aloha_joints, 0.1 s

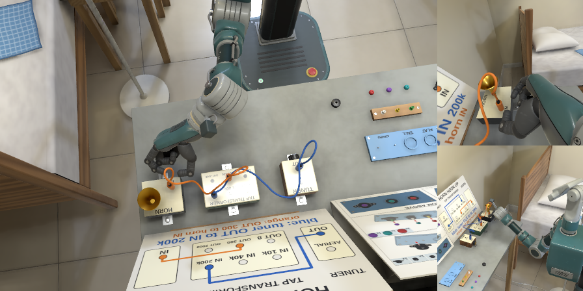R joints 23 14 11 93 -32 -79 103, 607 -459 60, 68 -21 -71, -28 -96 1, 16, tips 19 25 106, 17 67 107, 7 44 68, -10 42 59, -22 40 54. Torso joints 624. Camera 784 -353 835, -28 1 -96, 16 99 -3
[0.409, 0.246, 0.199, 1.628, -0.564, -1.385, 1.791, 0.16, 0.019, 0.025, 0.106, 0.017, 0.067, 0.107, 0.007, 0.044, 0.068, -0.010, 0.042, 0.059, -0.022, 0.040, 0.054, 0.624]

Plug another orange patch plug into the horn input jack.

[0.362, 0.238, 0.220, 1.804, -0.550, -1.490, 1.712, 0.17, 0.018, 0.025, 0.106, 0.017, 0.068, 0.107, 0.007, 0.043, 0.073, -0.010, 0.041, 0.064, -0.021, 0.039, 0.058, 0.624]
